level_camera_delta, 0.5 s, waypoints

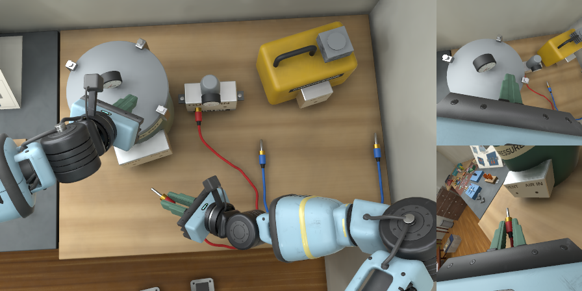R -106 985 50, -79 54 28, 54 41 73, 14. L -167 818 226, 25 77 58, 92 0 -39, 0. Base. Camera 1090, 0 98 17, 100 0 0

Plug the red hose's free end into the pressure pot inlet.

R498523517496539505486 L500514500
